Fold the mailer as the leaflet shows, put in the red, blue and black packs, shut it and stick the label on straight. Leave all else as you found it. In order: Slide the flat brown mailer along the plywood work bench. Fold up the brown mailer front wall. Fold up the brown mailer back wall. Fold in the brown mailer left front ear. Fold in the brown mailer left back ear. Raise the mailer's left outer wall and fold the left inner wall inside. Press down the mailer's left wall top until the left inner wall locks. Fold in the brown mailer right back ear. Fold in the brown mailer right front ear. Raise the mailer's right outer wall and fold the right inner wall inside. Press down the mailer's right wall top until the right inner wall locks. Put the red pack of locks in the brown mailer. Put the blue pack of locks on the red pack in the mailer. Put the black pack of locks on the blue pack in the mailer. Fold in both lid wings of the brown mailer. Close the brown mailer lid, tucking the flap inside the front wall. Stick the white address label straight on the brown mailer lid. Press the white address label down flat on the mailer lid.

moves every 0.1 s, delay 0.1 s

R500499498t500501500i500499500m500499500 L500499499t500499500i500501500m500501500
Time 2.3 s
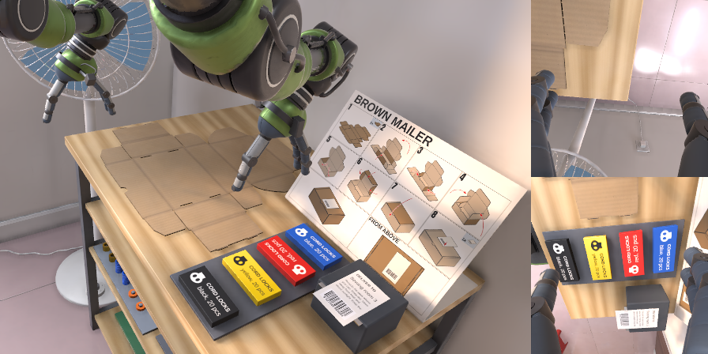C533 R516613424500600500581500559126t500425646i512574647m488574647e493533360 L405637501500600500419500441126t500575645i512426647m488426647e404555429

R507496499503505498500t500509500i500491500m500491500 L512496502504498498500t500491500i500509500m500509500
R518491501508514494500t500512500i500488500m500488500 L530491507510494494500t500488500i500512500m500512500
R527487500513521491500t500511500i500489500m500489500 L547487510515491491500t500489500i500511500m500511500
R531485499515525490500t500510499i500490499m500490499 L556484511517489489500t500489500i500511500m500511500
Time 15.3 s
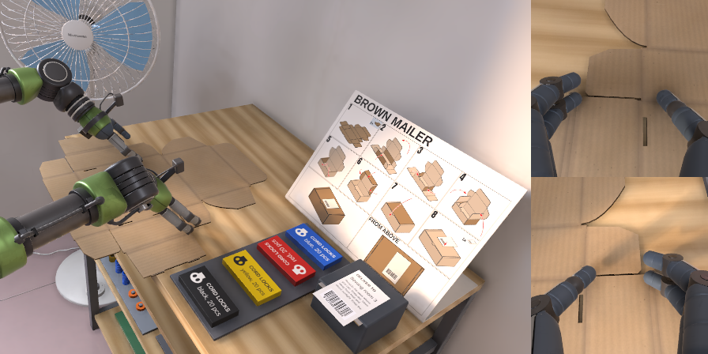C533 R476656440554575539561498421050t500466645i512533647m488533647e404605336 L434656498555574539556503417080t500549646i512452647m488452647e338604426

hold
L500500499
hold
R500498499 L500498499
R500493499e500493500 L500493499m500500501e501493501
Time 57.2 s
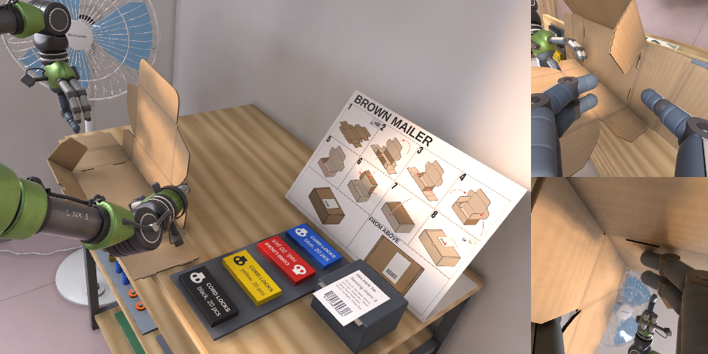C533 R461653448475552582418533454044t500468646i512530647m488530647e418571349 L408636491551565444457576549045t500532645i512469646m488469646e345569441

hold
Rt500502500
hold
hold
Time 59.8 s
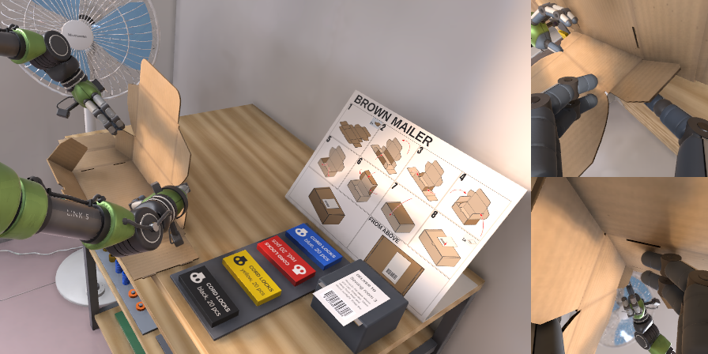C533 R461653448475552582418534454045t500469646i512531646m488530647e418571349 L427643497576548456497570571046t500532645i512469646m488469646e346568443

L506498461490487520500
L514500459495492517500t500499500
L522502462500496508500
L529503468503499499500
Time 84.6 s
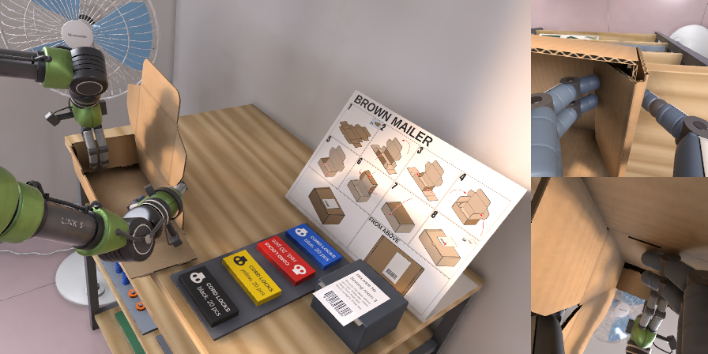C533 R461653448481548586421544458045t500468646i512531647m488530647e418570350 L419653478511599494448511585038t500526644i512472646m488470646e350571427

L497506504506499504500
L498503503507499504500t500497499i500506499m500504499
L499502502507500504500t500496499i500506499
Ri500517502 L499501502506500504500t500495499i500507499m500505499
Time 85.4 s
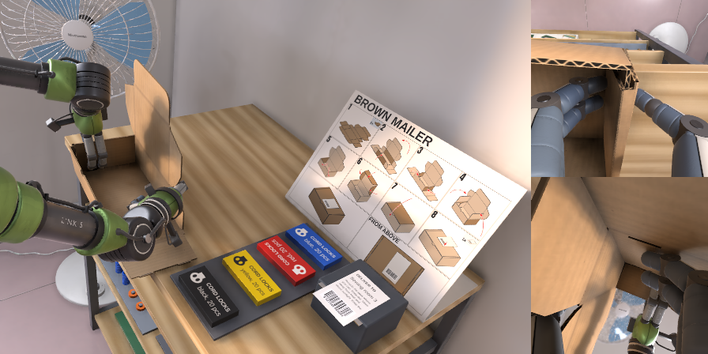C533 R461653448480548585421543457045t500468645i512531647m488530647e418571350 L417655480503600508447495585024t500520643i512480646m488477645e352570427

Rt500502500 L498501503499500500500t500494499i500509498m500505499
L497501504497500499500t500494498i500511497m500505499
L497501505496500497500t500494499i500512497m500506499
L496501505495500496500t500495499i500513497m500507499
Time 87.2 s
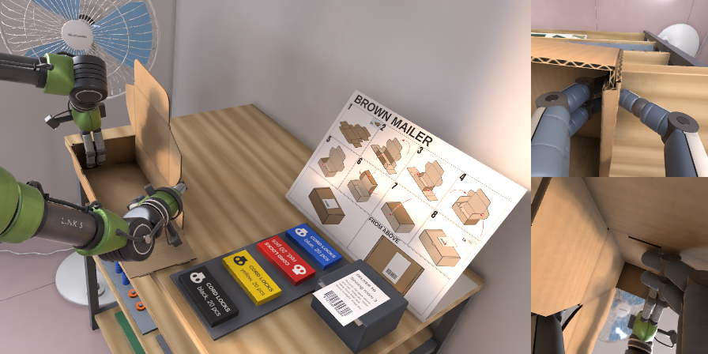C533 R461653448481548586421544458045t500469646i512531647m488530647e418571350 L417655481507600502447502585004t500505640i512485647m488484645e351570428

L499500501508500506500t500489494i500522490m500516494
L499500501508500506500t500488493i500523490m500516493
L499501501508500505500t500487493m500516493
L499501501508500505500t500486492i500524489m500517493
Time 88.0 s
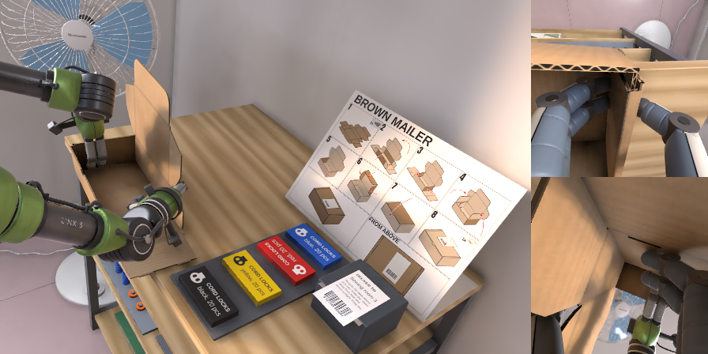C533 R461653448481548586421544458045t500468645i512531647m488530647e418571350 L417655481497598518447483583004t500507641i512485646m488485645e355569427

Lt500484491i500523490m500516494
hold
Ri500516501
L499502500
L502503496
L504503493499500500500t500492495i500512496m500508497
L505503492t500499499i500499500m500499500
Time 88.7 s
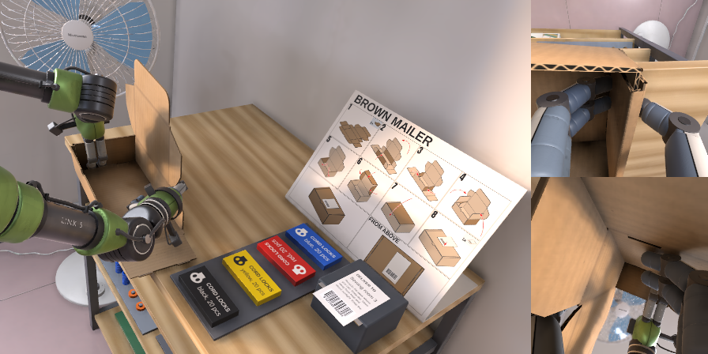C533 R461653448481548586421544458045t500468645i512531646m488530647e418570350 L418655480496598518447482583004t500508642i512487646m488487645e355569427

L504501493497500498500t500499499i500496500m500496500
Rt500503500i500516502 L502498496495500497500t500499499i500494501m500494501
L499492499493499495500t500496499i500496501m500496501
L498485502490498494500t500497498i500497500m500497500
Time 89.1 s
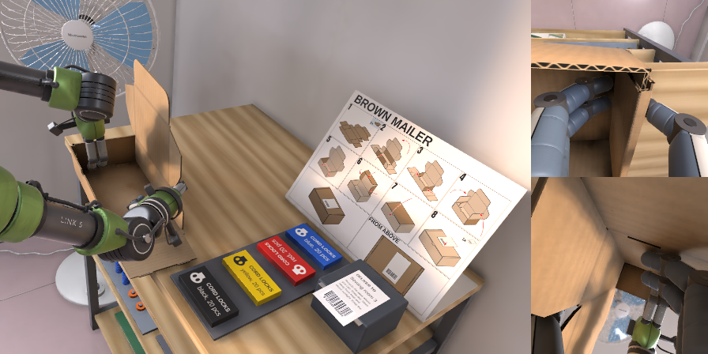C533 R461653448481548585421544457045t500468645i512530646m488530647e418571350 L418655479498599515446487583013t500514643i512484646m488484645e355569426

L496478503488489491500t500497498i500497500m500498500
L494474502485475488500t500497498i500497500m500499500
L492475500484465488500t500503500i500495500m500498501
L492479499485462489500t500508502m500497501
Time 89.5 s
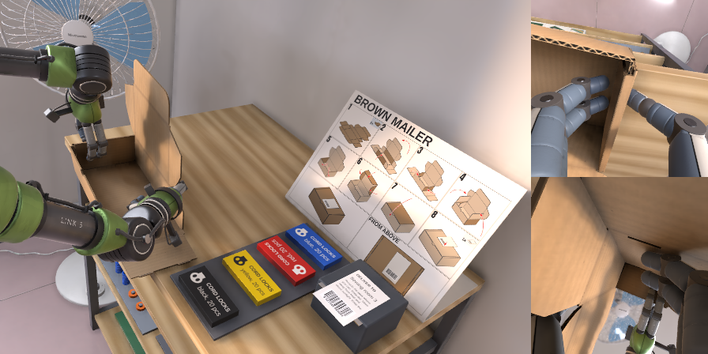C533 R461653448481548586421544458045t500468645i512531646m488530647e418571350 L417648479508600501432505573014t500513642i512481647m488482645e351570427

Ri500516503 L493484498488465491500t500513503i500495500m500494501
L493490497491471492500t500510503
L493493496494476493500t500509502i500495500m500493501
L493495496496480494500i500496500
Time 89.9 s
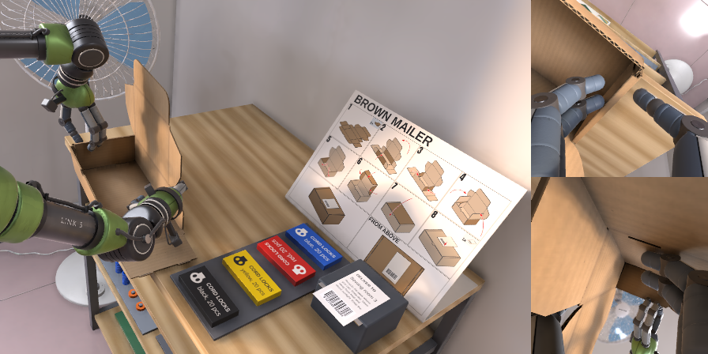C533 R461653448481548586421544457045t500468646i512531647m488530647e418571350 L415642478521598492411522540031t500524645i512476647m488476646e348571429

Ri500516502 L494496495497482494500t500506501i500494500m500494501
L495497496499482494500t500505500m500496500
L495498495499482493500t500506500i500494500m500495500
L495498496500481493500i500496500
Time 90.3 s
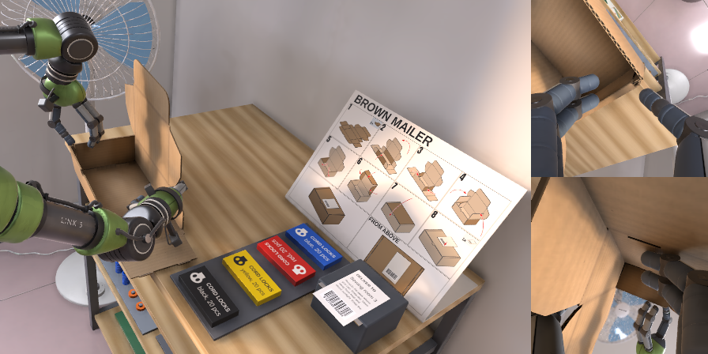C533 R461653448480548585421543457045t500468646i512530647m488530647e418571350 L412641477529596495406530519043t500531645i512470647m488470647e344572427

L496498496500479492500t500505500i500495500m500495500
L496500496499476491500i500497500
L498501493497470489500t500503500i500497500m500497500
L501503490496462486500
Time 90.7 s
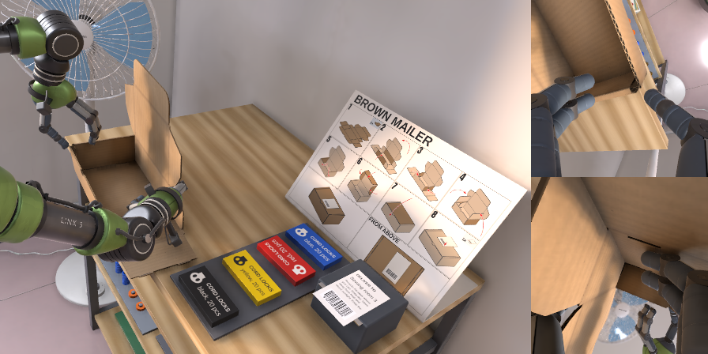C533 R461653448480548585421543457045t500468646i512530647m488530647e418571350 L411640476539592503408539494053t500536645i512466647m488466647e339573423

L502504488495460485500i500499500
L503504490496466487500
Ri500516501 L503503494498477490500t500497500i500502500m500502500
Lt500489498i500509499m500509499
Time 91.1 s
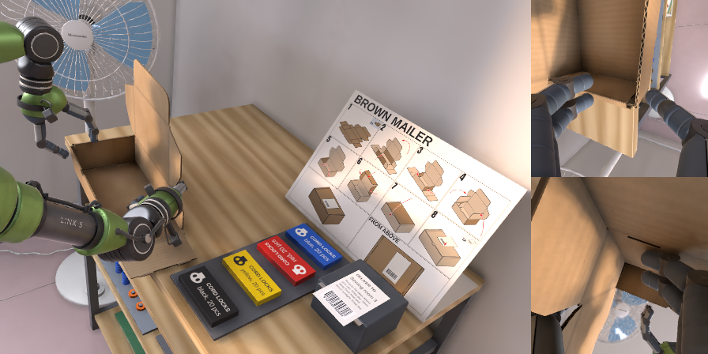C533 R461653448481548585421544457045t500468646i512530647m488530647e418571350 L412641472549586518426551456055t500537645i512465647m488465647e332573418

L503501500500495497500t500495500i500505500m500505500
L504501502t500495499i500505499m500505499
L505500503t500489498i500508499m500508499
L505500503t500479494i500516496m500516496
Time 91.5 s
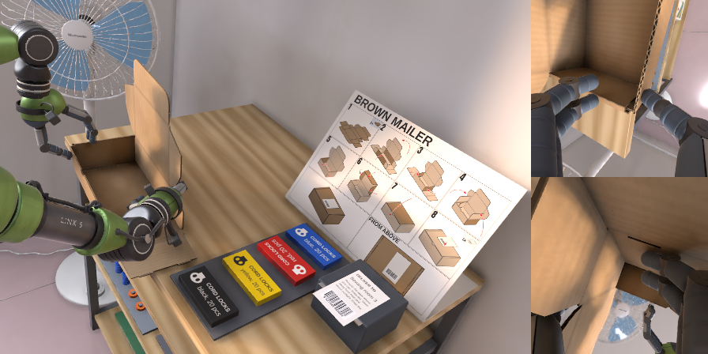C533 R461653448481548585421544457045t500468646i512530646m488530647e418571350 L413642472550584521432554450043t500531645i512471646m488471646e330573417

L504501502t500484496i500511498m500511498
L502503501499500500500t500489498i500508499m500508499
L502506501498500501500t500509504i500492503m500492503
L502509501497500502500t500511504m500491503
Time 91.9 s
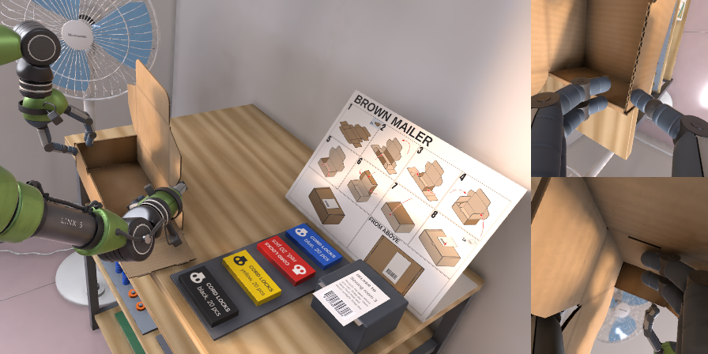C533 R461653448481548586421544458045t500468646i512530646m488530647e418570350 L413642473550584521432553450021t500520643i512483644m488480644e331573417

Ri500517502 L502511501497501503500t500511503m500490503
L502510501497501503500t500507502m500492503
L501509501t500501500
Lt500497499
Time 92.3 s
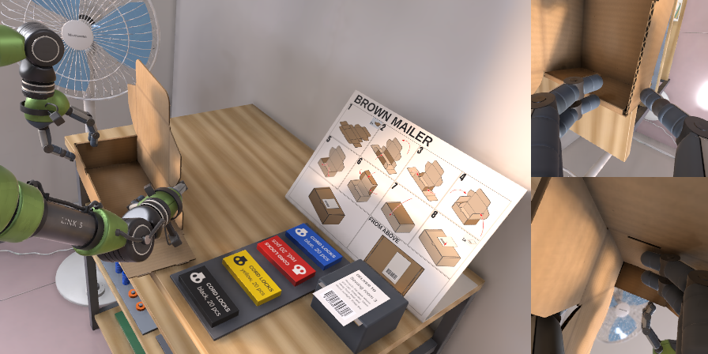C533 R461653448481548586421544458045t500468646i512530647m488530647e418570350 L414643473549585519431551449041t500531647i512474647m488472646e332573418

Lm500498503
Lt500497499m500500503
Rt500504499
Lm500502502
Lm500503502
L502508500m500504502
Ri500518501 L502506500t500499500i500501500m500501502
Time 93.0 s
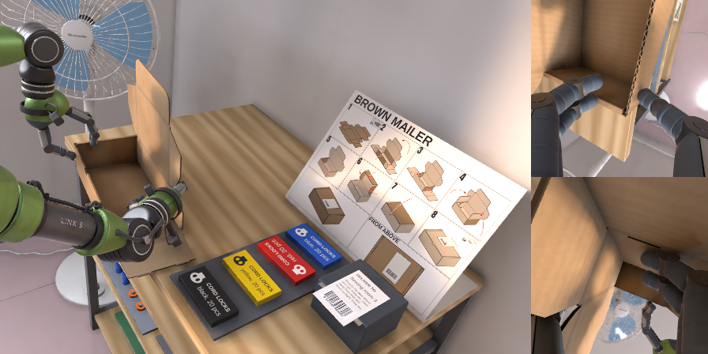C533 R461653448481548586421544458045t500468645i512530647m488530647e418570350 L414643473549585519431552449039t500528645i512474647m488470647e332573418

L500499500498502503500m500501501
L499491500499506504500t500503500i500497500m500499500
L498488505501519507500t500505500i500494500m500499499
R498507497 L498490509504533511500t500504500i500495500m500500499
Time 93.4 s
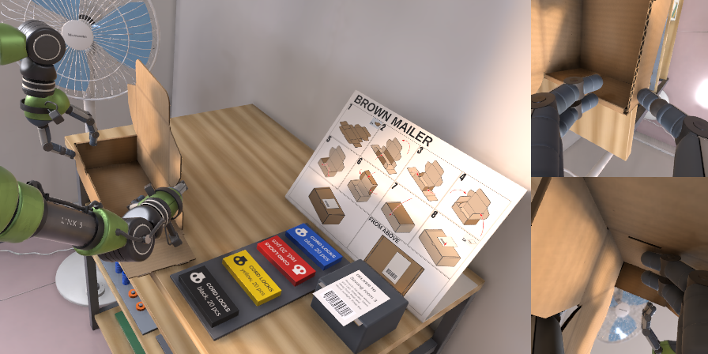C533 R461653448481548586421544458045t500468645i512531646m488530647e418571350 L413642473548586517428550452040t500528645i512473647m488470648e333573419

R499501496t500504500 L498494511506543515500t500505500i500494500m500497499
R501495495499501498500 L501498510508547516500t500501500i500499500m500500499
R509492490498509504500i500517502 L504500508507546517500
R517490484496518510500 L507501506507545517500t500496500i500505500m500504500
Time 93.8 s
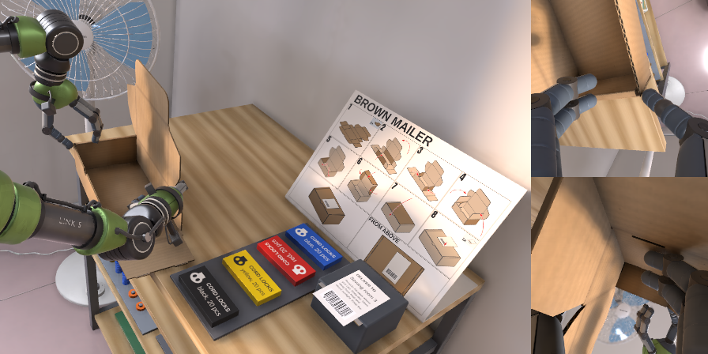C533 R462652448482549585420543458045t500471645i512536647m488530647e416571348 L413640477538592503408538497047t500533645i512468647m488469646e339573423

R520490479495524517500t500498500i500508501 L510502506507543517500t500493499i500505499m500505500
R519489478495526521500t500497500i500496500 L513504506507543517500t500497500i500503500m500502501
R516491479496525525500i500487499 L516508507508544517500t500495499i500504499m500503500
R515492481496523527500t500498500i500485498 L519512508507544516500t500499500i500502500
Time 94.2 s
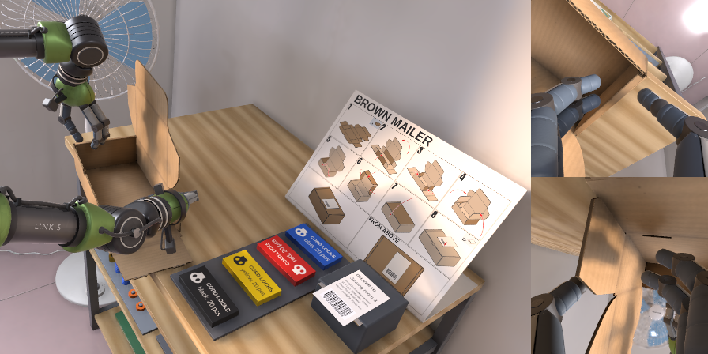C533 R468649441495551586405524480050t500470645i512544649m488530647e408573339 L416641479518598496413518547038t500528645i512472646m488472647e347571427

R511493486496520530500 L520520508507542513500t500493499i500505499m500506499
R508492491497518532500 L519528507505536510500t500501501i500500501m500501500
R505492494497516534500 L512535504504525506500
R504492495498514536500 L506538501
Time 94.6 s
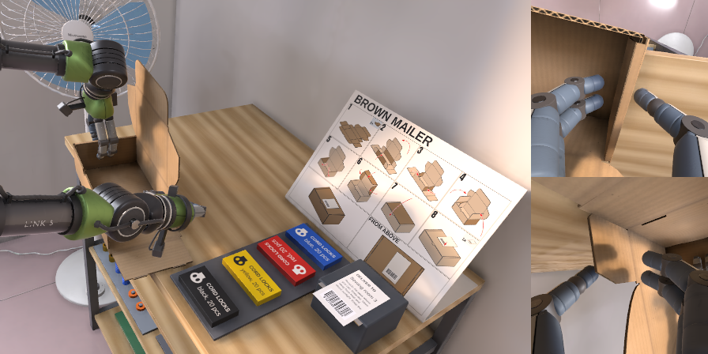C533 R472647436497552585401488504045t500469645i512532647m488530647e404573335 L423649482502600499443502582032t500525645i512475646m488476646e357568430

R503493496498512538500i500499500 L501531499
R501493497499511539500 L499522499
R492494496500514534500
R483496496500519528500 L498509500
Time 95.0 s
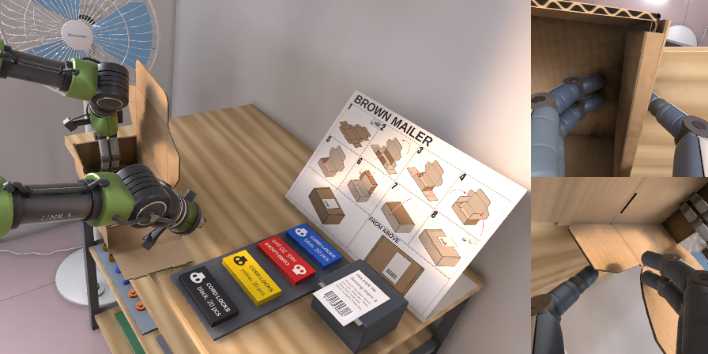C533 R473644435487549586417447518045t500469645i512531647m488530647e406573337 L424657481501600500449501586035t500527646i512475646m488475646e362566432

R475499498496523524500 Lm500498501
R471500502492523522500 Li500498502m500497502
R469501509488519520500 Li500497502
R468501517485514517500 L497508500501499501500m500496502
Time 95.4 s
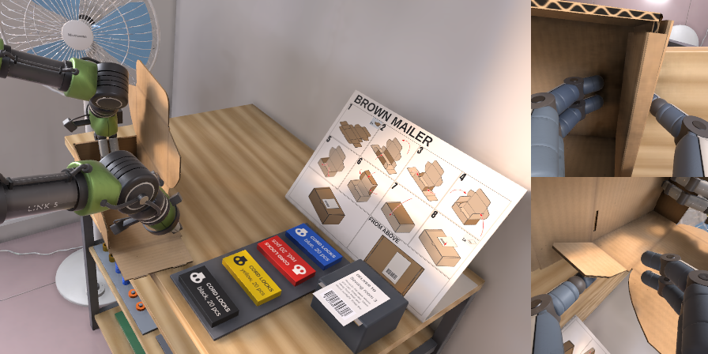C533 R465643435495550587443427538045t500468645i512531647m488530647e403573334 L424657481501600499450501586034t500527646i512476645m488476645e362566432

R469501526487508512500
R472501533491504506500 L498508500i500496503m500495503
R479502537497501499500
R487501539502500494500
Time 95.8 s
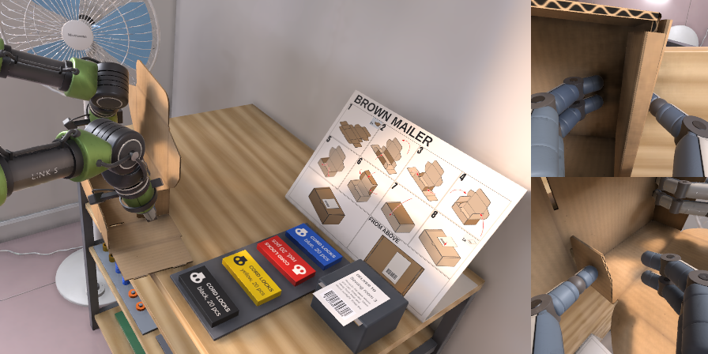C533 R455644443496560580457427553045t500468645i512531647m488530647e405573337 L424657481501600499450502586035t500527646i512475645m488476645e362566432

R497500537504500492500 Li500495503m500494503
R505500533505500493500
R507500523 Lm500494503
R505500510 Li500495503m500494503
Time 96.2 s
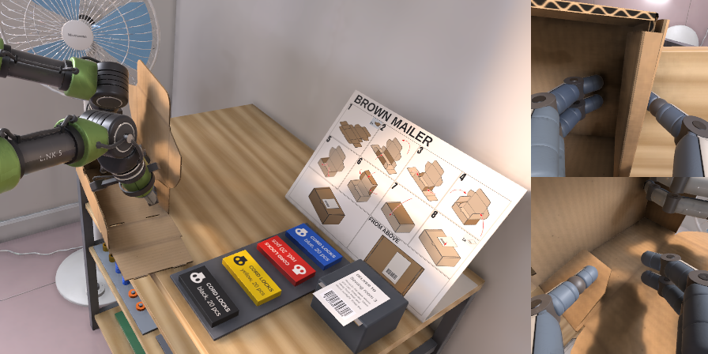C533 R454644455501557582451429551045t500468645i512531647m488530647e408572345 L424657482501600499450502586035t500527646i512475646m488475646e362566432

R498499492499500502500 Lm500493503
R493499476497500505500 L497509499i500495503
R495500465496499507500
R503500462497499507500t500500501
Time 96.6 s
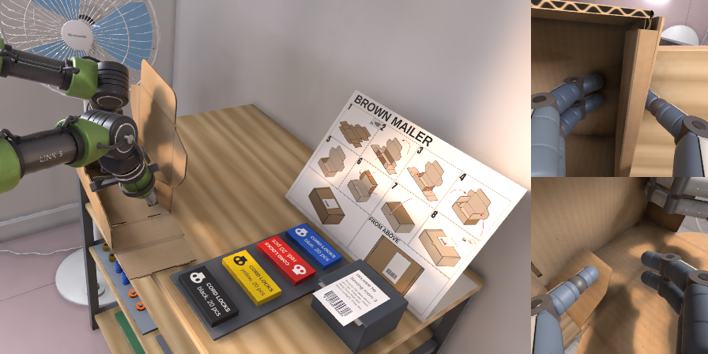C533 R453644452500558581454428552045t500468645i512531647m488530647e408572344 L424657482501600499450502586035t500527646i512474647m488475647e362566432

R513500463500499504500 Li500495502m500492502
R520499465503499501500
R517499475t500500499 Li500494502
Rt500500499 Lm500492502
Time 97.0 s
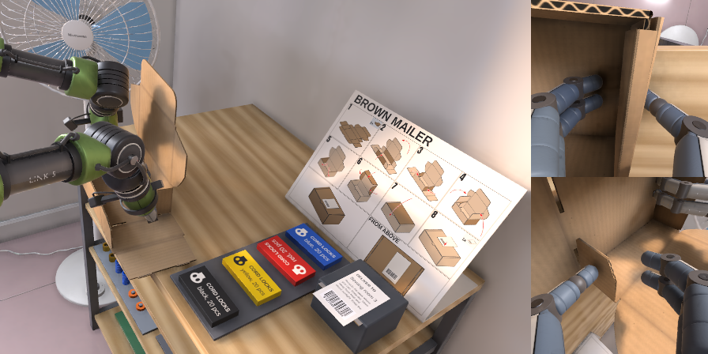C533 R457644439496558581456426551045t500468646i512531647m488530647e404573336 L424657482501600499449502586036t500527646i512474647m488475647e362566433

hold
hold
R500500501500500500500 Lm500491502
hold
hold
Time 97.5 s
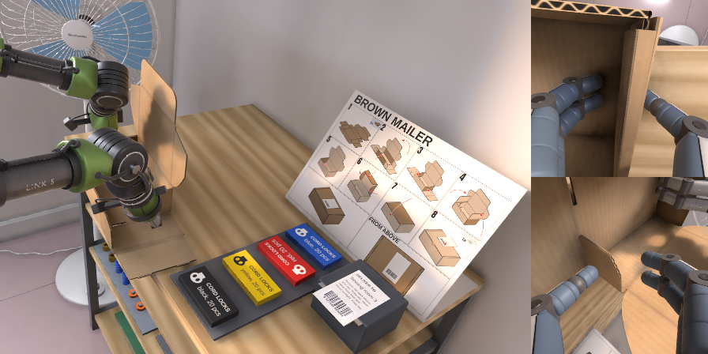C533 R459644437496557582456426550045t500468645i512531647m488530647e403573335 L424657482501600499449502586036t500527646i512474646m488474646e362566433

R501498472497501513500
R499496445495502525500
R492495433495502529500
R482495440496502524500
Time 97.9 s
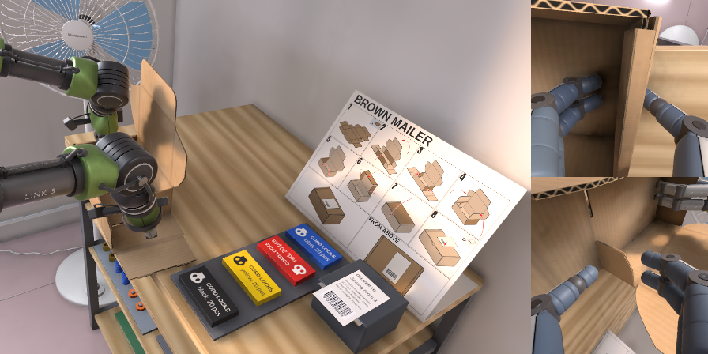C533 R458643426488559580470421553045t500468645i512531647m488530647e402573333 L424657482501600499449502586036t500527646i512473646m488474646e362566433

R473497455498501515500
R467499469
R466500488
R469500504 Lm500491503
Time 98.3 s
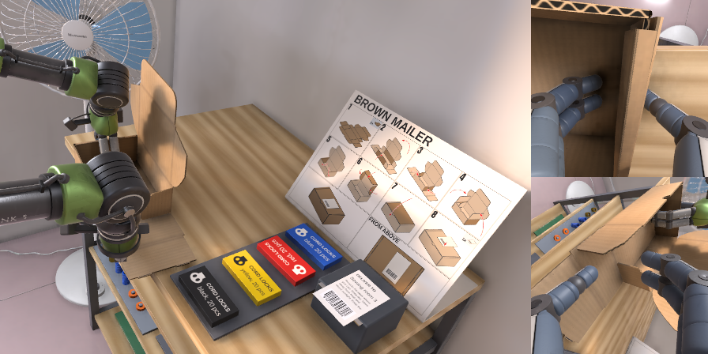C533 R449642411479557579484418555045t500468645i512531647m488530647e394573326 L424657482501600499449502586036t500527646i512474646m488474646e362566433

R478500516
R488501521499499500500
R502501522498497500500 Lm500490503
R513501523496495499500
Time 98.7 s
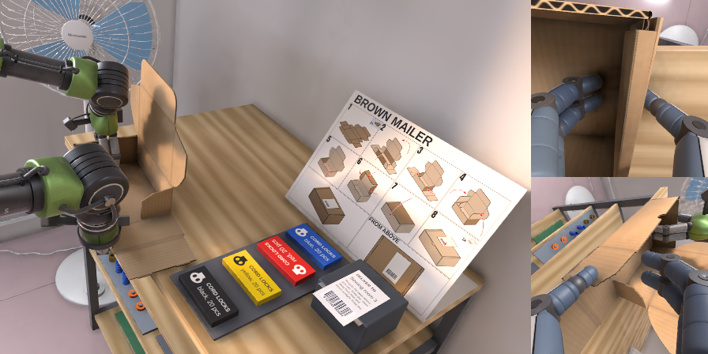C533 R442642416479558579484418555045t500468645i512531647m488530647e392572323 L424657482501600499449502586036t500527646i512474646m488474646e362566433

R519502526494493498500 Li500495503
R519502532493492498500
R513503538492491497500
R505503543491489496500
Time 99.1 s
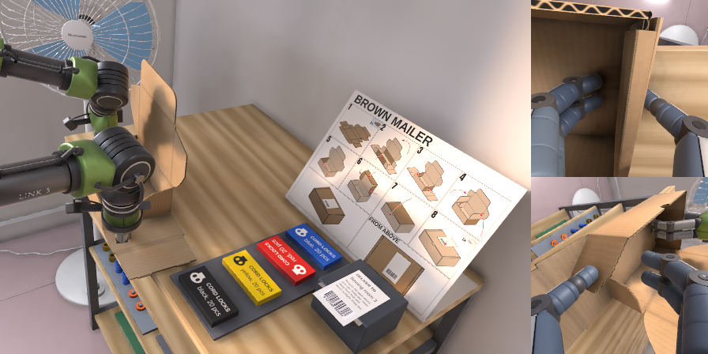C533 R447643425474563573478422559045t500468645i512531647m488530647e401573331 L424657482501600499449502586036t500527646i512474647m488474647e362566433

R494503543491487497500
R485502541493485500500t500500501
R476501534494484504500 Lm500489502
R470500526495483507500
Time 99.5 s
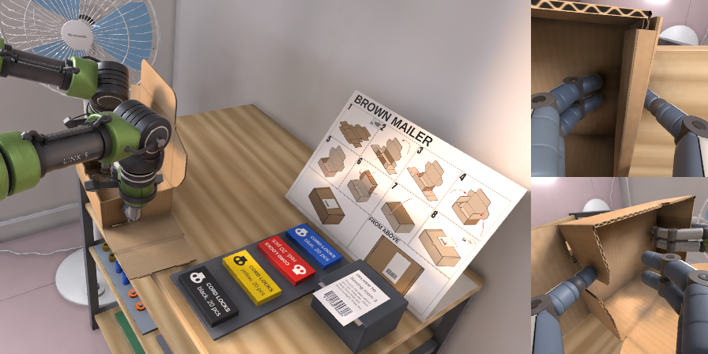C533 R445644439464570562467429562045t500468646i512531647m488530647e411572345 L424657482501600499449502586036t500527646i512474647m488474647e362566433

R468500515495484508500
R469500507496487508500 Li500495502
R479500502498492505500t500502500
R492500500t500502499
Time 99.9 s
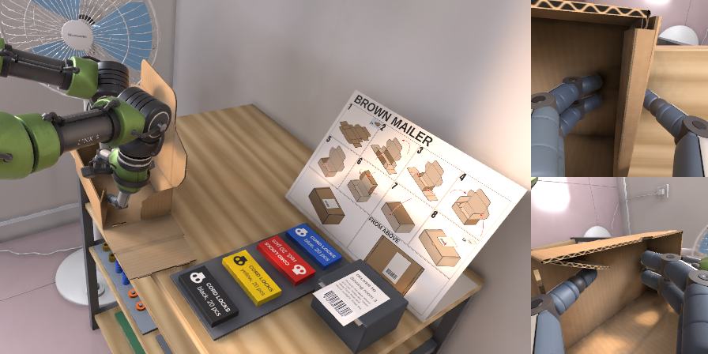C533 R435644444448569551463429559046t500467646i512531647m488530647e415570355 L424657482501600498449502586036t500527646i512473647m488474647e362566433

R512500498501504498500
R528500496503511494500
R535500488504516492500
R533499480505518492500
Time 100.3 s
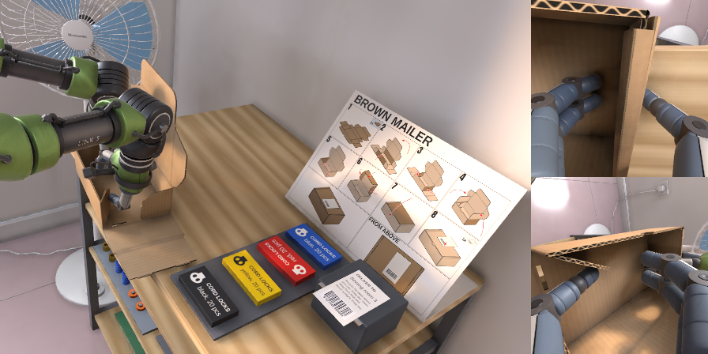C533 R439644443453570554464429560044t500469645i512531647m488530647e415570354 L424657482501600498449502586037t500527646i512473647m488474646e362566433

R527499470506517495500t500499500
R520499466506514497500 Li500496502
R512499474505509499500
R506499486
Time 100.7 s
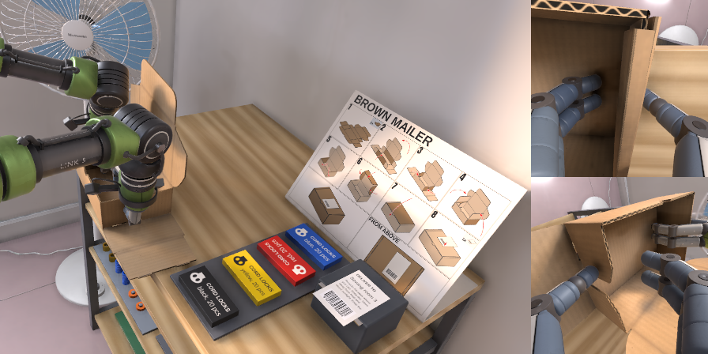C533 R448644434469568566471427562044t500469645i512531647m488530647e410572343 L424657482501600499449502586036t500527646i512473646m488474646e362566433

hold
hold
hold
hold
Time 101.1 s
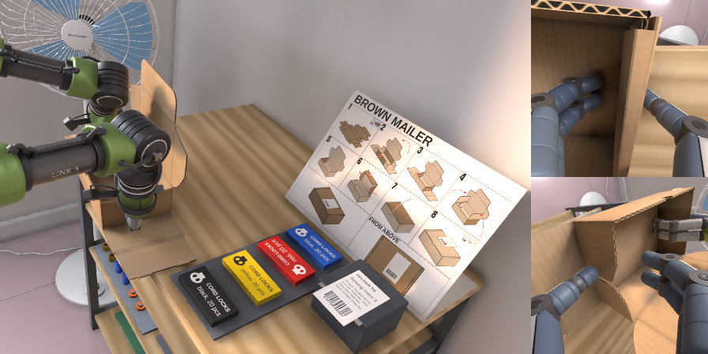C533 R449643432470567568472426561045t500469645i512531647m488530647e408573340 L424657482501600499449502586036t500527646i512473646m488474646e362566433

R503500487501502501500 Li500497503
R505499475503505503500t500499500i500501500m500501500
R503499473509512507500
R499500481515519512500t500498500i500502500m500502500
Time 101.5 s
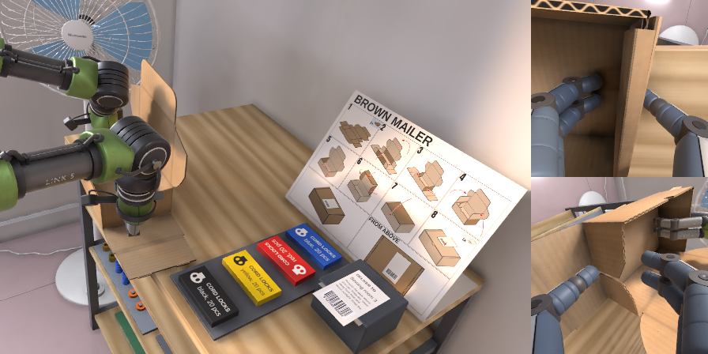C533 R450643427472565570476424561045t500468645i512531647m488531647e406573337 L424657482501600498449502586036t500527646i512474647m488474646e362566433

R496501488518524515500
R495501491518527517500t500498500i500502500m500502500
R495502490517528518500t500498500
R495504489517529519500t500497500i500502500m500502500
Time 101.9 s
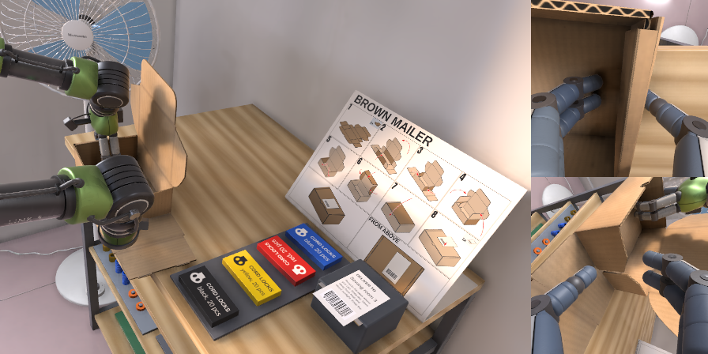C533 R449643423484545588505411546048t500467645i512533647m488532647e398573330 L424657482501600499449502586036t500527646i512474647m488473647e362566433

R495507487516530520500t500498500
R495509484515531520500t500498500i500503500m500503500
R494513481513532521500i500502500 Li500495502
R494516478511532522500t500498500i500502500m500503500
